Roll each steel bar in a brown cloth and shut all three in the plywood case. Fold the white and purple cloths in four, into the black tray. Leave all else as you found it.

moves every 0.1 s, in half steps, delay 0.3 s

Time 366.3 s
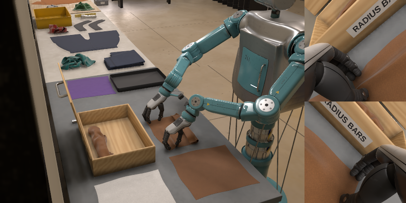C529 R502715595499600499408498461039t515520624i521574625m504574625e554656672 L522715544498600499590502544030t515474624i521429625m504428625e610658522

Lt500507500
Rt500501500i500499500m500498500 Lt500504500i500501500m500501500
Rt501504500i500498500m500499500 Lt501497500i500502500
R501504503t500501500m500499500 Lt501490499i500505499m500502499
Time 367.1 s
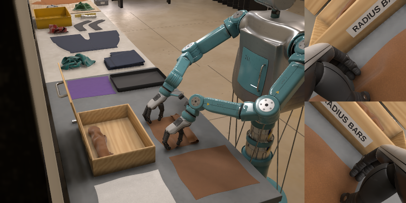C529 R502715595499600499408498461035t515522624i521572625m504573625e554656672 L522715544499600500590501544028t515473623i521431624m504429624e611659523

Lt500503501m500501501
Ri500499500m500501500
Rt500504500i500497500m500499500 L503504499t500504501i500498501m500500501
R502504501t500501500i500498500 Lt499507502i500496501m500498501
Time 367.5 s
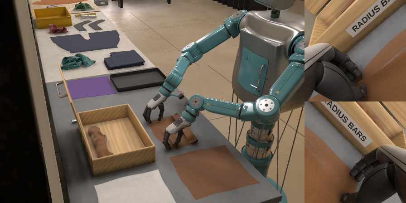C529 R502715595499600499408498461035t515522624i521572625m504572625e554656672 L522715544498600499590502544019t516466622i521435624m504431624e611659523

Rt500504500i500498500 Lt499509502i500495501
Rt500499500i500501500 Lt499508501m500498500
Ri500501500 Lt500508501i500497500m500498500
Rt501500500i500499500m500498500 Lt500506501i500499500m500501500
R499504502t501503500i500497500m500499500 L502506501m500501500
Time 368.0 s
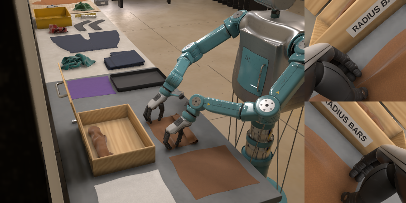C529 R502715595498600499408498461032t515524624i521570625m504571625e554656672 L522715544498600499590502543027t515472624i521431625m504430625e611659522

Rt500501500i500498500m500499500 Lt500501501i500502500m500502500
R501504503t500503500i500498500m500499500 L504506502t500496500i500503500
Rt501510498i500494498m500496499 Lt501488497i500508498m500503499
Rt502516496i499489497m500494499 Lt502481495i500512497m500506498
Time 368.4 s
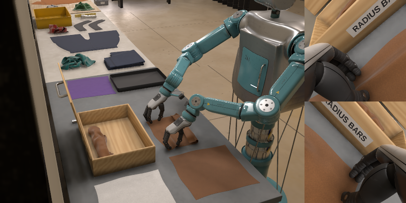C529 R502715596499600499408498461030t515525624i521569625m504570625e554656672 L522715544498600499590502544031t515476624i521429625m504430625e611659522

L501506498t502487497i500508498
Rt499492502i500505502m500502501 Lt500496499i500502500m500502500
Lt499503501i500498501m500500501
Rt499490503i501506502m500503502
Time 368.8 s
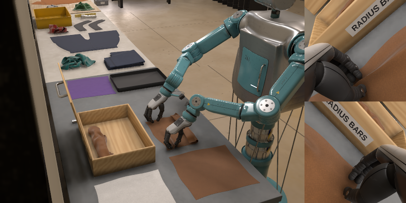C529 R503715596498600499408498461009t517538621i520559623m504564624e554656673 L523715545498600499590502544007t516460621i521441623m504436623e611659522

R502502501t500495502m500500501 Lt499505502i500497501
Rt500499501i500498500m500498500 L502502501t499508503i500494502m500497502
Rt500503499 Lt499510503i500495502m500498502
R504506502t501508498i500495499m500497499 L503504499t500510503i500496502
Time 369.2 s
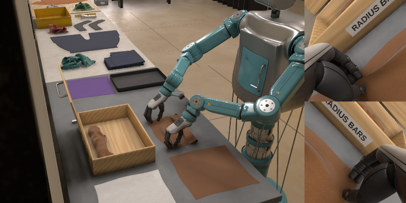C529 R503715596498600499408498461023t515529624i521566625m504567626e554656673 L523715545498600499590502544010t516463622i521439624m504436624e611659522

Rt500499500i500499500m500499500 L503506499t500509502
Rt500499501i500499500 Lt500503501i500502500m500502500
Rt500503499i500496499m500498499
Rt501510497i500492497m500496498 Li500503499
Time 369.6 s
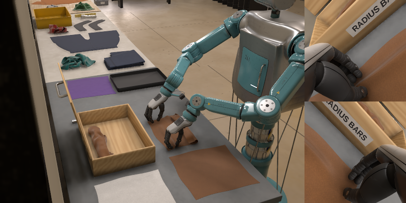C529 R503715596498600499408498461016t516533623i521563625m504565625e555656673 L523715545498600499590502544020t515469624i521434626m504434626e611659522

R501504503m500496499
Rt501512496i499492498m500495499 L503508499t500498499i500502499m500501499
R500500500t501509497 L504508500t501494498i500504499m500502499
Rm500497499 Lt501490497i500506498m500504498
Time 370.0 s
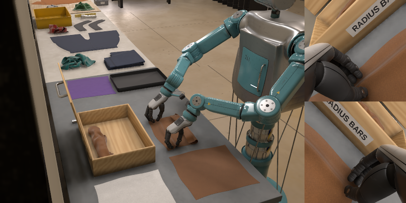C529 R503715596498600499408498461004t516540621i521556623m504562624e555656673 L523715545498600500590502544018t515470624i521437625m504436626e611659522

R501500498t500503500i500497499 Lt501487497i500508498m500505499
Rt500499501i500499500m500500501 L500504500t501489497i499507498m500504499
Rt500497502i500500501 Lt501493498
Rt500496501e495494502
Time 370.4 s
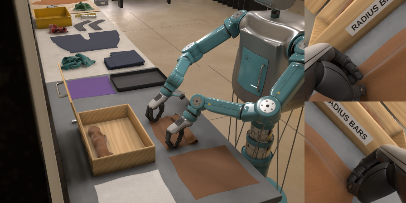C529 R503715596498600499408498461000t516544620i520555623m504558623e555656673 L524715545498600500590502544007t516463622i521442624m504439624e612659522

Rt500496502i500502501m500501501 Lt500496499i500503499
R499502502t500494502i501504501 L501502498t500498500i500503500
Rt499493502i501505501m500502501 Lt500499500i500502500m500500501
R502502501i501505501 Lt500500501
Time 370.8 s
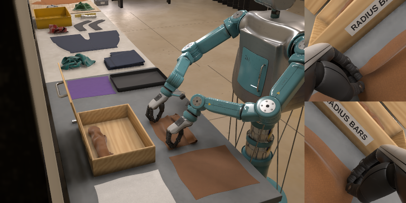C529 R504715596498600499408498461002t516540622i520555624m504559624e554656674 L524715545498600499590502544001t516459622i520444623m504442623e612659522

Rt499494502i500503501 Lt500501501i500501500
Rt499495501 Lt500502501i500500501
Rt499495501
Rt500495501 Lt500502501
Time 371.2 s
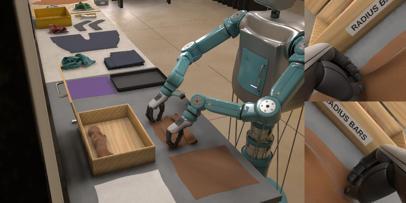C529 R504715596498600499408498461010t515535624i521560625m504560625e554656674 L524715545498600499590502544002t515460623i520444624m504442624e612659522

Rt500495501 Lt500502501
Lm500500501
Rt500503500i500495500m500495500 Lt500498499i500501499m500501500
Rt500505500i500494500 Lt501492497i500506498m500504499
Ri500494500m500495500 Lt502485495i500510497m500505498
Rt500505500i500493500m500495500 Lt501486495i500509497
Rt500505500i500493499m500495500 Lm500503499
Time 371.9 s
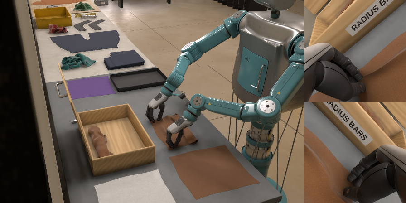C529 R504715596498600499408498461007t515535624i521557626m504557625e554655674 L524715545498600499590502544001t516460623i520445624m504444624e612659522

Rt500506500i500492498m500495500 Lt501485494i499510496m500504499
Rt500506500m500495500
Rt500507500m500495500
Rt500507499
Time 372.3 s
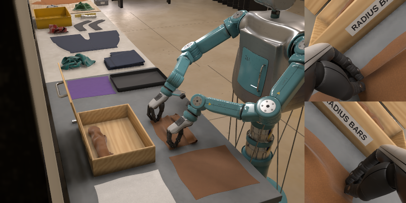C529 R504715596498600499408498461000t515539625i521551626m504552625e554655674 L524715545498600499590502544000t516459623i521445625m504446624e612659522

Rt501509496i499494498m500497498
Rt501518494i498488495m500494497
Rt502523491i497484493m501492496
Ri498484493
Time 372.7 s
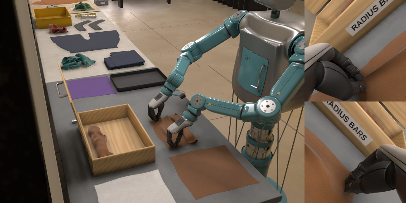C529 R504715596498600499408498461000t515541626i522551626m504548626e554655674 L524715545498600499590502544000t515460623i521445625m504447624e612659522

hold
Ri495488494
Ri498485493
hold
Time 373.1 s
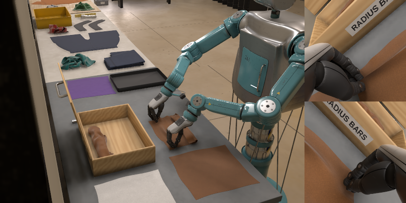C529 R504715596498600499408498461000t514545625i521549625m505546625e554656674 L524715545498600499590502544000t515460623i521445625m504447624e612659522

Ri497486494
R500496500t502513495i498491496m500498498
R500488500t501504498i498496498m499501499
R498484499t500492500i497508501m499510500
R498486499t501498500i499505501m499504500
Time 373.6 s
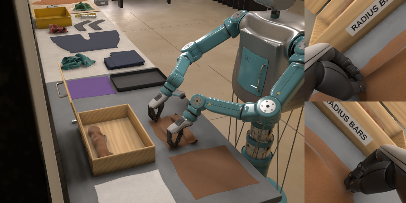C529 R504715596498600499408498461000t515546624i524548625m505546625e554656674 L524715545498600499590502544000t515460623i521445625m504447624e612659522

R500492500t502493500i499508500m500508500
R500496500t502499500i500505500m500501500
R498498499t502494500i500506499m500506500
Rt500498500i500503500m500502500
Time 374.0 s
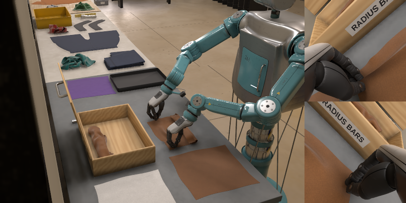C529 R504712596498600499408498461000t513541625i521551626m504553625e553655675 L524715545498600499590502544000t515460623i521445625m504447624e612659522

R499498497t500493500i500508500m500507500
Rt500498500i500503500m500502500
R498500499501500498500t500493500i500507500m500507500
R498500499t500497500i500502500m500502500
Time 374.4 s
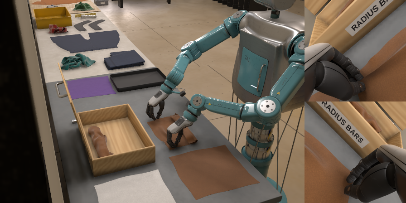C529 R504712596498600499408498461005t515537624i521556625m504558625e553654675 L524715545498600499590502544000t515460623i521445625m504447624e612659522

R496498498t500493500i500507500m500507500
Rt500498500i500502500m500502500
R496500498t500493500i500507500m500506500
R496500498t500498500i500502500m500502500
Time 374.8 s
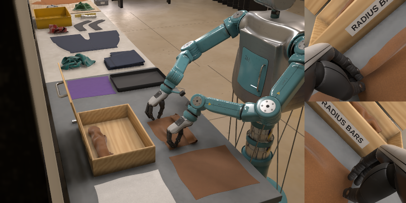C529 R504711596499600500408499461017t515531624i521562625m504563625e553654674 L524715545498600499590502544000t515460623i521445625m504447624e612659522

R496500498t501493500i500507500m500507500
R496500498t501489500i500510500m500510500
hold
Rt500494500
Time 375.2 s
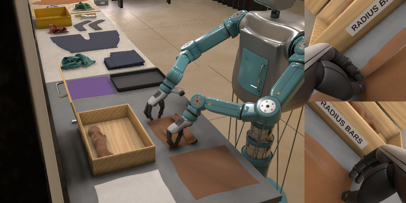C529 R503711596499600500408499461028t515526624i521568625m504568625e553654674 L524715545498600499590502544000t515460623i521445625m504447624e612659522

hold
hold
hold
hold
hold
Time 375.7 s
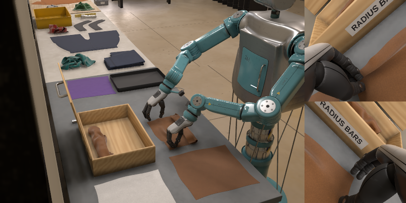C529 R503711596499600500408499461048t515516625i521578625m504578625e553654673 L524715545498600499590502544000t515460623i521445625m504447624e612659522

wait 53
R495510496t500498500i500502500m500502500
R492518492500502500500
R492520492t500497500i500503500m500503500
R493514495500502500500
R497510497500502500500
R498508499
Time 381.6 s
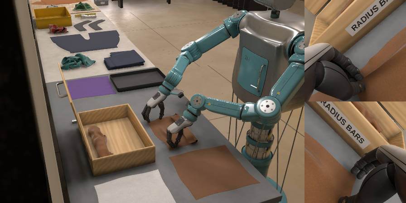C529 R501714595499600500408499462051t515514625i521580625m504580625e553655671 L524715545498600499590502544000t515460623i521445625m504447624e612659522

hold
R500504500
hold
hold
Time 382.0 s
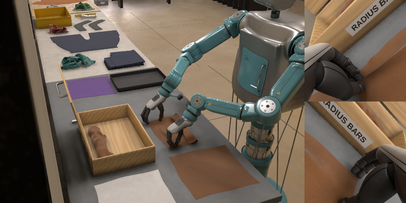C529 R501715594499600500407499463054t515512624i521581625m504581625e554655670 L524715545498600499590502544000t515460623i521445625m504447624e612659522

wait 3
Rt500502500i500499500
Rt501506500i500496500m500498500
R502504501t500503500i500497500m500497500
Rt500506500i500497500m500498500
R501504503t501500500i500501500
Rt500501500i500499500m500499500
Rt500502500
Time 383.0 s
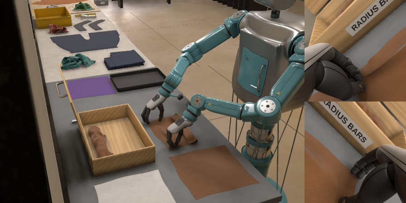C529 R501715594499600500407499463049t515515624i521578625m504579625e554655670 L524715545498600499590502544000t515460623i521445625m504447624e612659522

R502504501t499500500i499500500
Rt500502500i500499500
R501504503t501509499i500494500m500497500
Rt501502500i500498500
Rt501506499i500497500
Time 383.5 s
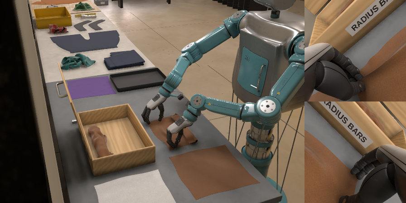C529 R502715594499600500407499463046t515517624i521577625m504578625e554655670 L524715545498600499590502544000t515460623i521445625m504447624e612659522

Rt500499500i500500501
Rt500501500i500499500
R502504501t500505500i500496500m500498500
Rt500508499i500494499m500497500
Rt500506499i500496499
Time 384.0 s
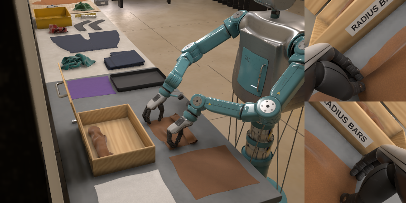C529 R502715595499600500407499463039t515521624i521574626m504575625e554655671 L524715545498600499590502544000t515460623i521445625m504447624e612659522

Rm500498500
Rt500502500
Rt500497501i500502501
R501504503t500499501i500501501
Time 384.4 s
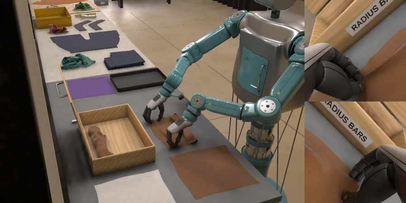C529 R502715595499600500407499463030t515526623i521568625m504572625e554655671 L524715545498600499590502544000t515460623i521445625m504447624e612659522

Rt500503500i500497500m500498500
R504504502t500509498i500493498m500496499
Rt500512497i500491498m500495499
R502504501t501513497i500492498m500495499
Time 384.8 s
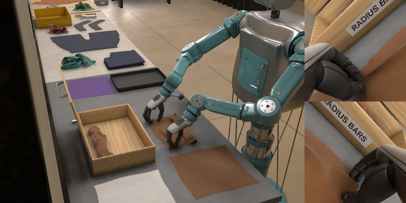C529 R502715595499600500407499463029t516526624i521569625m504571625e554655671 L524715545498600499590502544000t515460623i521445625m504447624e612659522

Rt501508498
Rt500502500i500498500m500498500
R500500500t499488504i500507503m500502502
R502500501m500502502
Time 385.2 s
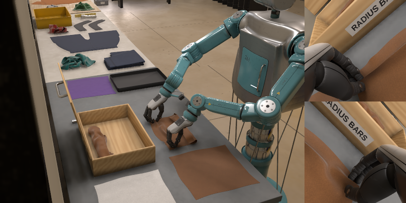C529 R503715595499600500407499463010t516538621i521560623m504566624e554656671 L524715545498600499590502544000t515460623i521445625m504447624e612659522

hold
Rt499494501i500504501
Rt500496501i500501500m500498500
hold
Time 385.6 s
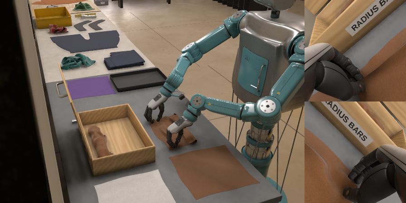C529 R503715595499600500407499463020t515531624i521565625m504567625e554656672 L524715545498600499590502544000t515460623i521445625m504447624e612659522

R502504501t500500501i500498500
Rt500503499i500497499
R502506501t501508498i500494499m500497499
Rt501510497i500493498m500496499
hold
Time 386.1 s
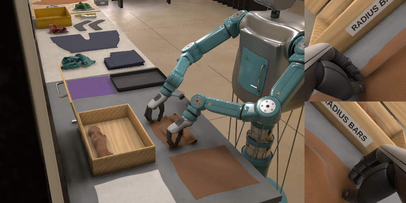C529 R503715595499600500407499463021t515529625i521565626m504565625e554656672 L524715545498600499590502544000t515460623i521445625m504447624e612659522

Rt500507498i500495499m500498499
R502502501t500506498i500496499m500498499
Rt501509497i499494498m500497499
R502502501t501510497i499494498m500496499
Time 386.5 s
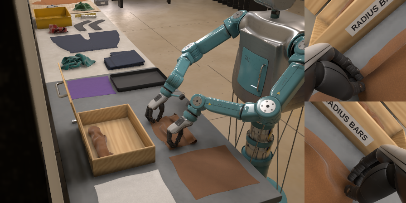C529 R503715595499600500407499463007t516538622i521559624m504561624e554656672 L524715545498600499590502544000t515460623i521445625m504447624e612659522

R502500501t501508497
Rt501506498
Rt501504499i500496499m500500501
Rt501502500i500497500
